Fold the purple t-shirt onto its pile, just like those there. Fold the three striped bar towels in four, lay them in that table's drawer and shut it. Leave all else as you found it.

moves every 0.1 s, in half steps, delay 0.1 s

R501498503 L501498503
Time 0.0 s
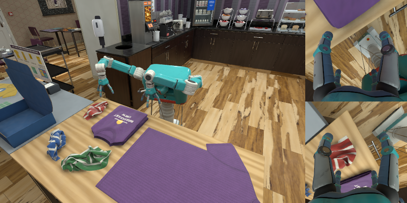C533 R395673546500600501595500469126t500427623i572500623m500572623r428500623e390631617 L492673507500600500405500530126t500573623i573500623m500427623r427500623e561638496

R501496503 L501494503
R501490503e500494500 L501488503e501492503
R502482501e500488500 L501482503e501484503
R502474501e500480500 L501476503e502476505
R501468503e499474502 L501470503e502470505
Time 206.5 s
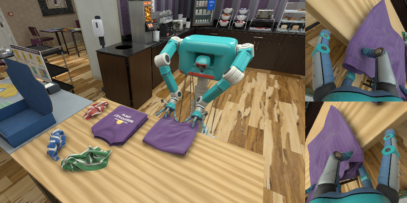C533 R521699486460557428528582549004t500483623i581500620m500501624r416500618e515603537 L567700458460556428472417451006t500524623i577500621m500505623r423500621e622609477

Ri498500501 Li498500501r502500501
Ri497500501 L501500502502500499500
L503500501
Ri498500501
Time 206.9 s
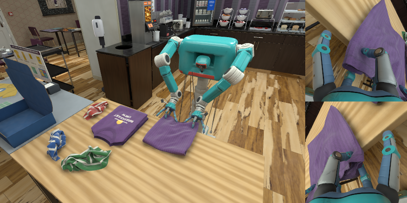C533 R521699486460557428528582549004t500483623i578500621m500501624r416500618e515603537 L567700458460557428472418451005t500524623i575500622m500505623r424500622e622608477

R501500502i498500501
hold
L501498502
hold
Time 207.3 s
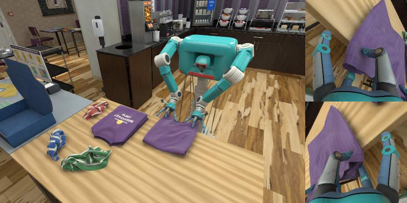C533 R521699486460557428528582549004t500484623i576500622m500501624r416500618e515603537 L567700458460557428472418451005t500524623i575500622m500505623r424500622e622608477

hold
hold
R501500502 L502498503
hold
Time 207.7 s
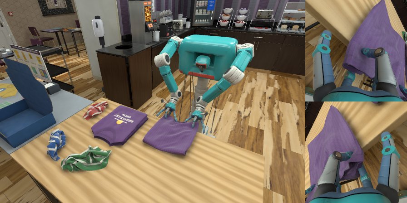C533 R521699486460557428528582549003t500484623i576500622m500501624r416500618e515603537 L567700458460557428472418450005t500524623i575500622m500505623r424500622e622608476

hold
hold
hold
R498500501
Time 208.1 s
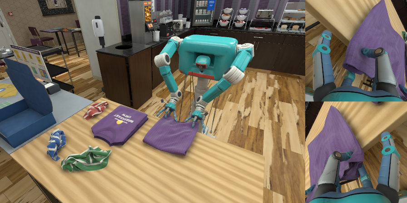C533 R521699486460557428528582549003t500484623i576500622m500501624r416500618e515603537 L567700458460557428472418450005t500524623i575500622m500505623r424500622e622608476

hold
R501500502
hold
hold
hold
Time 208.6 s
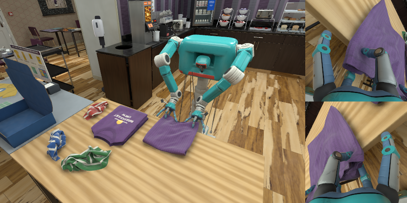C533 R521699486460557428528582549003t500484623i576500622m500501624r416500618e515603537 L567700458460557428472418450005t500524623i575500622m500505623r424500622e622608476

hold
hold
hold
hold
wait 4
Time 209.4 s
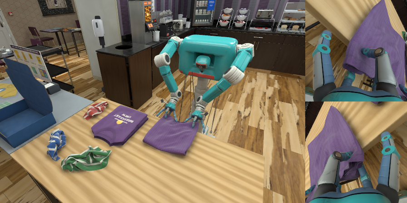C533 R521699486460557428528582549003t500484623i576500622m500501624r416500618e515603537 L567700458460557428472418450005t500524623i575500622m500505623r424500622e622608476

hold
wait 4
R499484498503500498500e482490506 L499480498504502500500
R495466496507500496500e466478513 L498462497508502498500
R492450491510500494500t500525484e455464519 L496444493507500496500
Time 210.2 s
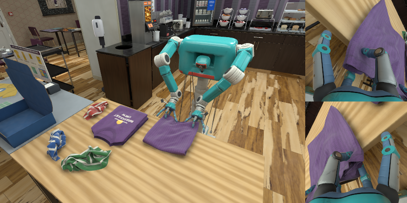C533 R520697486460558429529581551003t500484623i576500622m500500624r416500618e512600538 L567697458460559430471419449005t500524623i575500622m500506623r424500622e623604475

R492436486511498496500e459450517 L495434491509500495500
R491432484511498496500m500468470e462450518 L496430489510500494500
R492430486512500493500e467444519 L495430487512500493500
R491428484512500493500 L492428486512500493500
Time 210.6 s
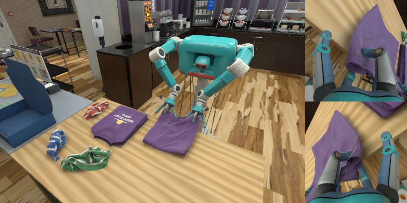C533 R519685483463566434532575558003t500484623i576500622m500500624r416500618e503589543 L566685456462565434468424443005t500524623i575500622m500506623r424500622e625589472

R491430484512500493500 L492430486512500493500
R493434488514500492500e501434509 L493436488514500492500e513436502
R492430486514500492500e506426510 L491432484514500492500e509430508
R492432486514500492500e509430511 L491430484514500492500e511432512
